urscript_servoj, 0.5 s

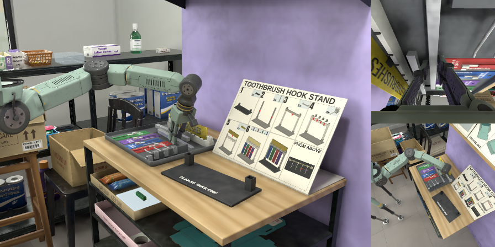R joints -26 105 101 73 86 103 36, 817 -16 870, -6 39 -92, -99 -16 0, 20. Torso joints 618. Base. Camera 221 -1261 1350, 44 85 -29, 89 -46 0
servoj([-0.4469, 1.8316, 1.7651, 1.2822, 1.5036, 1.7989, 0.6305])
rq_move(213)
set_torso([0.618])
set_base([0.000, 0.000, 0.0000])

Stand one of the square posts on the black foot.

servoj([-0.4454, 1.8302, 1.7661, 1.2803, 1.5044, 1.7981, 0.6309])
rq_move(255)
